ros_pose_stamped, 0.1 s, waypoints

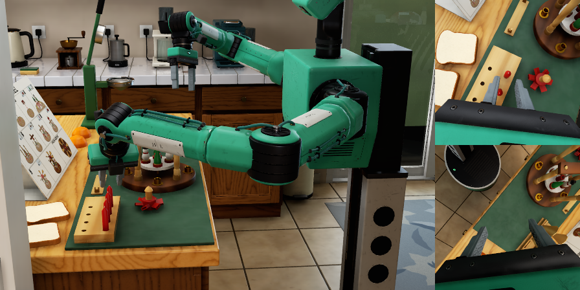R 457 -262 231, 0 31 -95, 61 75 24, 80. L 658 267 110, 14 -51 -85, -97 -26 0, 30. Base. Camera 528 1628 632, -9 -95 -30, -100 10 1
right_pose: {position: {x: 0.4566, y: -0.2616, z: 0.2313}, orientation: {x: -0.320, y: -0.935, z: -0.146, w: 0.051}}
right_gripper: {position: 0.0804}
left_pose: {position: {x: 0.6583, y: 0.2674, z: 0.1099}, orientation: {x: 0.762, y: -0.585, z: 0.220, w: 0.168}}
left_gripper: {position: 0.0301}
base: {forward: 0.0000, left: 0.0000, turn_left: 0.000}

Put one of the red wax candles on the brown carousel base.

right_pose: {position: {x: 0.4563, y: -0.2621, z: 0.2311}, orientation: {x: -0.320, y: -0.935, z: -0.147, w: 0.050}}
left_pose: {position: {x: 0.6636, y: 0.2466, z: 0.0741}, orientation: {x: 0.762, y: -0.585, z: 0.220, w: 0.169}}
base: {forward: 0.0004, left: -0.0004, turn_left: 0.000}
